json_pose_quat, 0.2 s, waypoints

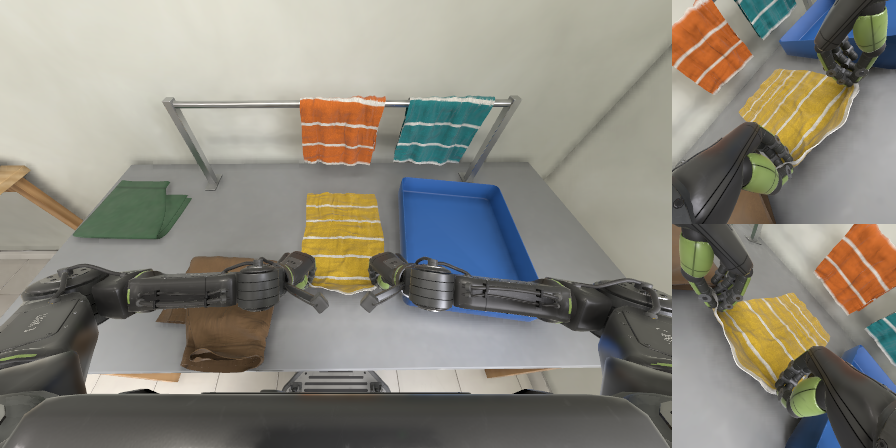R 337 -107 53, -2 1 -100, 94 34 -1, 0, tips 16 48 121, 21 55 125, 4 55 124, -13 52 122, -28 54 109. L 339 78 53, -1 0 -100, -94 35 1, 0, tips 17 -44 122, 22 -57 125, 4 -54 123, -13 -52 122, -28 -54 109. Base. Head 0 52. Camera 97 0 611, 61 0 -79, 0 -100 0
{"right": {"position": [0.337, -0.107, 0.053], "rotation": [0.009, -0.576, -0.817, 0.003], "gripper": 0.000, "thumb": [0.016, 0.048, 0.121], "index": [0.021, 0.055, 0.125], "middle": [0.004, 0.055, 0.124], "ring": [-0.013, 0.052, 0.122], "little": [-0.028, 0.054, 0.109]}, "left": {"position": [0.339, 0.078, 0.053], "rotation": [0.002, 0.571, -0.821, -0.002], "gripper": 0.000, "thumb": [0.017, -0.044, 0.122], "index": [0.022, -0.057, 0.125], "middle": [0.004, -0.054, 0.123], "ring": [-0.013, -0.052, 0.122], "little": [-0.028, -0.054, 0.109]}, "base": [0.000, 0.000, 0.000], "head": [0.000, 0.908]}

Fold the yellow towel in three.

{"right": {"position": [0.343, -0.107, 0.060], "rotation": [0.016, -0.576, -0.817, 0.008], "thumb": [0.017, 0.057, 0.117], "index": [0.020, 0.047, 0.122], "middle": [0.004, 0.053, 0.123], "little": [-0.027, 0.055, 0.109]}, "left": {"position": [0.346, 0.079, 0.061], "rotation": [0.009, 0.571, -0.821, -0.008], "thumb": [0.017, -0.055, 0.117], "index": [0.021, -0.046, 0.121], "middle": [0.004, -0.053, 0.123], "ring": [-0.013, -0.053, 0.122], "little": [-0.028, -0.055, 0.109]}}
